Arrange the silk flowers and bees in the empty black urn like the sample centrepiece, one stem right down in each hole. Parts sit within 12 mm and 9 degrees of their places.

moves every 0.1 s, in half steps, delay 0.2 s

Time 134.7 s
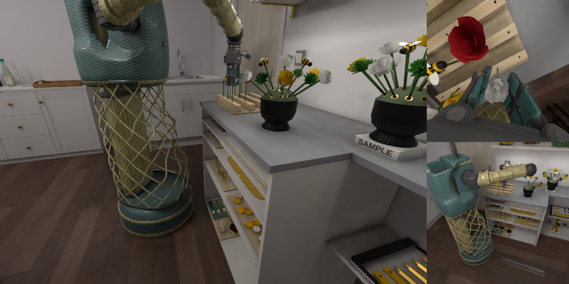C524 R528532516500600499451499413034e482444409

R499480502
R499454502500500500497
R500438500
R501438494
R510446475497498498496e480474486
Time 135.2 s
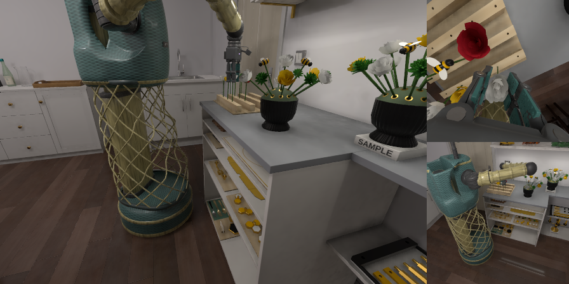C524 R528525516500600500451500413033e481441409

R519458455494496494490e473478480
R526464432492496491510e461480471
R533462415488494489500
R534464409486494488500
R535464407485494487490
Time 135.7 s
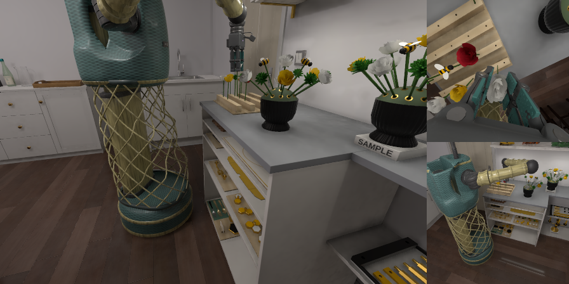C524 R533511501507600494454497412042e472433402

R535464407485494487500
R535464407486494488500e451490469
R534466409486494488500e455494474
R526474434489496491500e469494482
R511488474
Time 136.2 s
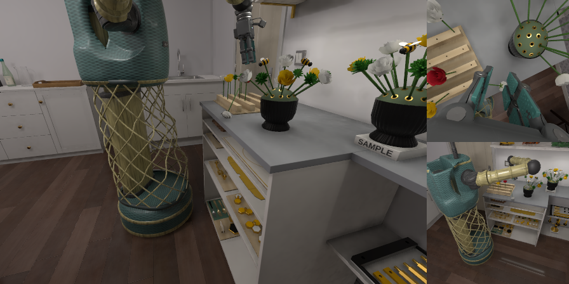C524 R542503478518597483458492410032e460429395

R503498499
hold
R499498502500500500500
hold
hold
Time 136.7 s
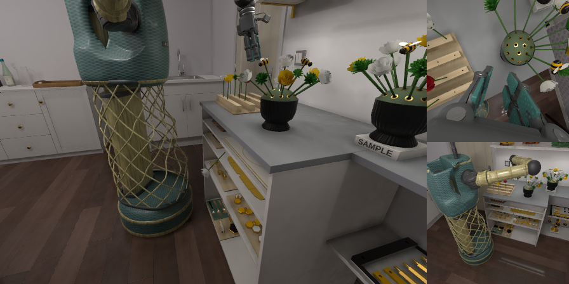C524 R544500472520596480458490410032e456428392

hold
hold
hold
R500500500
hold
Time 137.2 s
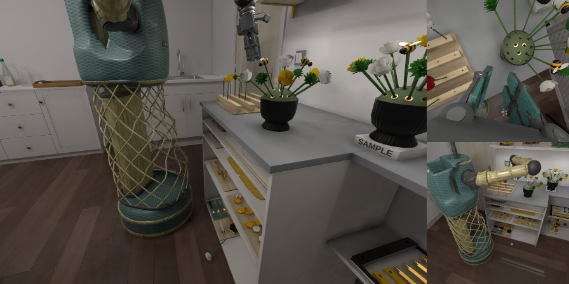C524 R544500472520596480458490410032e456428392

hold
R497500501
R495498497499498502500
R491498495499496502500e490488497
R489498491499496502500e488482497
R485498489498496503500e486480496
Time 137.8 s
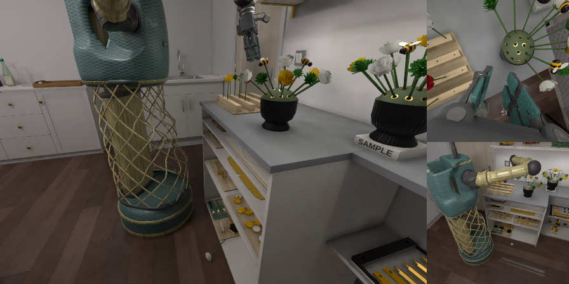C524 R544500471520596480459490409032e456428392

R482500487497494505500e485476498
R477500484497492505500e479472497
R473498482499492506500e473472494
R470496480499492506500e469470494
R467498477499492506500e466468494
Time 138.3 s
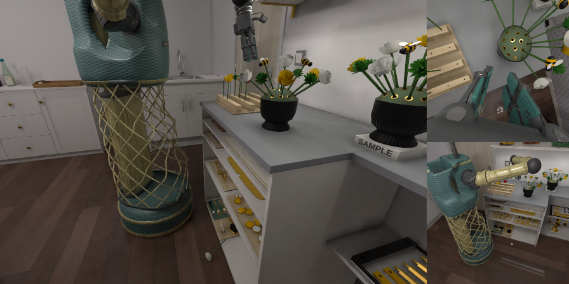C524 R539500467518596479465486407032e450420391

R466498476499492506500e464464495
R461498475499490509500e462464494
R458498473499490509500e459468495
R458498473502492508500e455468495
R457498475502492508500e455468495
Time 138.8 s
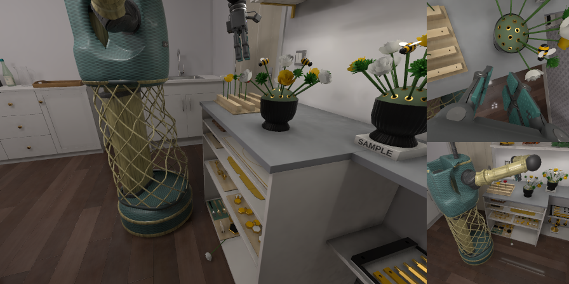C524 R529500460513597480475484405032e439411389

R454500476502490508500e454468496
R453500477502490508500e452472495
R450500478504492509500e452474495
R454500480505492507500e452478495
R454502483505494507500e454480496
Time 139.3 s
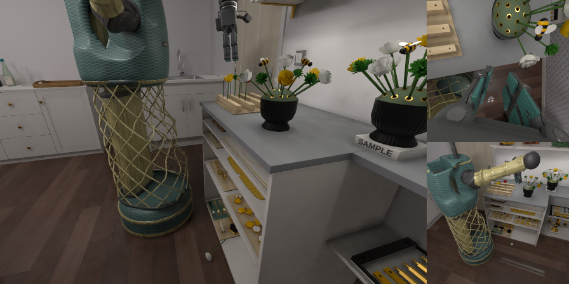C524 R516500453508598483484485402032e425404387

R455502486508494507500e453480498
R456500488508494507500e453482498
R458502492506494506500e458488497
R462504494507494504500e460488498
R466502494507494504500e463488500
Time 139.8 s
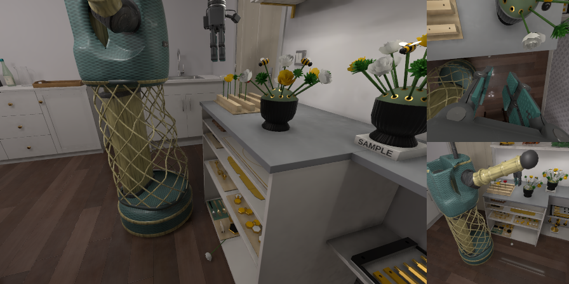C524 R504501449503599490491490401032e412399386

R468502495507496504500e466492499
R470502499505496503500e470496499
R477502500506496501500e475496499
R481502501e479496500
R484500500503498502500e484496500
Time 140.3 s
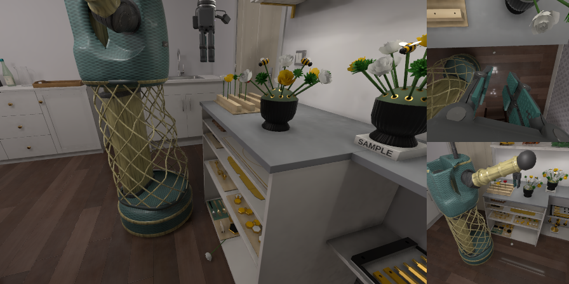C524 R495502447501600497496497400032e403398385

R487500502503498502500e488498500
R492500502e493500500
Re497500501
hold
hold
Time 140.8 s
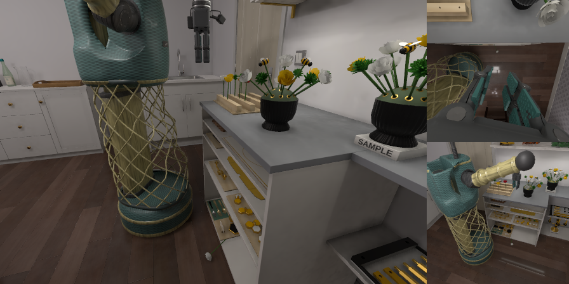C524 R491502447500600500498500400032e400398385

R501516478500500500530
R503534451
R504552433
R505564427
R506574430500498500500
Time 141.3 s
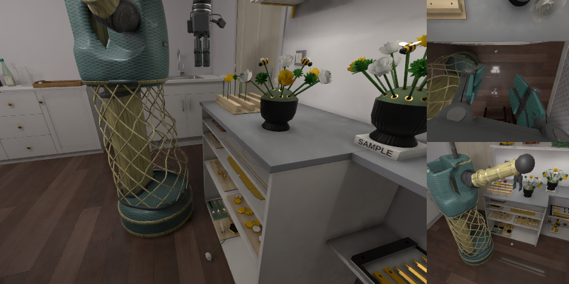C524 R492509438500600500498500400062e397404382

R505582436501498498500
R503586442502494492500
R503590446502490485500
R505594452504488481500
R505596459506486482500
